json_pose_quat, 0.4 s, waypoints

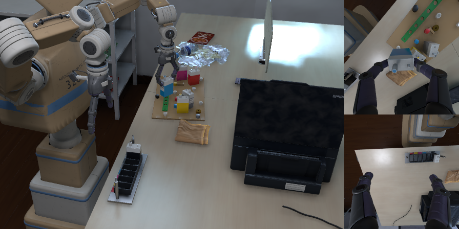R 281 -246 385, 0 0 -100, 0 100 0, 126, tips 0 -74 146, 0 74 147. L 320 382 184, 0 1 -100, 57 82 1, 48, tips 0 31 146, 0 -33 147. Base. Camera 742 -1235 1094, -20 81 -55, 97 25 2
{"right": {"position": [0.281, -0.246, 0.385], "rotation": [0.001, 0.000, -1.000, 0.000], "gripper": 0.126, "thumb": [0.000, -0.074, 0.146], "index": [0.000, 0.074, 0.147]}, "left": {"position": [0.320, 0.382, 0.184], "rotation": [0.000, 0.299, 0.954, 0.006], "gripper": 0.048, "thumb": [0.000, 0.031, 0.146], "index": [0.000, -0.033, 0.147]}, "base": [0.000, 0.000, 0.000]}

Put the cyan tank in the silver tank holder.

{"right": {"position": [0.281, -0.247, 0.385], "rotation": [0.001, 0.000, -1.000, -0.001]}, "left": {"position": [0.305, 0.233, 0.188], "rotation": [-0.002, 0.483, 0.876, 0.002], "gripper": 0.033, "thumb": [0.000, 0.011, 0.140], "index": [0.000, -0.001, 0.137]}}
